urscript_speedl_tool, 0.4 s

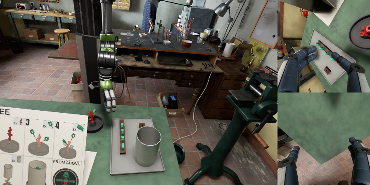R -743 428 561, 0 100 -1, -53 -1 -85, 126, tips 0 -75 146, 12 74 147, -12 74 147. L -100 487 562, 22 74 -64, -38 67 64, 40, tips 0 29 145, 12 -28 147, -12 -28 146. Base. Camera 631, 5 56 83, 100 -9 0

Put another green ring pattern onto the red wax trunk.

speedl(in_tool([0.001, 0.001, 0.000, 0.00, 0.00, 0.00]), a=5) # right
rq_move(0) # right
set_thumb([0.000, 0.000, 0.000]) # right
set_index([0.000, 0.000, 0.000]) # right
set_middle([0.000, 0.000, 0.000]) # right
speedl(in_tool([-0.050, -0.090, 0.122, 0.17, 0.15, 1.19]), a=5) # left
rq_move(174) # left
set_thumb([0.000, 0.000, 0.000]) # left
set_index([0.000, 0.000, 0.000]) # left
set_middle([0.000, 0.000, 0.000]) # left
set_base([0.000, 0.000, 0.000])
